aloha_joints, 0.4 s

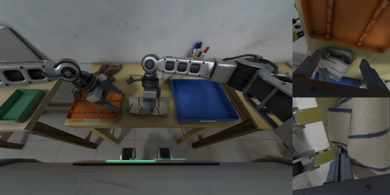R joints 71 18 -89 93 101 -90 -14, 310 -8 36, -49 5 -87, 87 0 -49, 2. L joints 88 62 -109 122 -81 46 141, 353 131 60, 0 -53 -85, 100 0 0, 80. Torso joints 331. Base. Head 0 56. Camera 111 0 441, 56 0 -83, 0 -100 0
[1.544, 1.077, -1.903, 2.127, -1.416, 0.802, 2.463, 0.73, 1.245, 0.307, -1.556, 1.629, 1.768, -1.579, -0.238, 0.02, 0.331, 0.000, 0.000, 0.000, -0.001, 0.980]

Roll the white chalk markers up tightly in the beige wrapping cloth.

[1.544, 1.076, -1.903, 2.127, -1.417, 0.802, 2.463, 0.73, 1.256, 0.384, -1.568, 1.820, 1.606, -1.464, -0.132, 0.00, 0.331, 0.000, 0.000, 0.000, -0.003, 0.978]
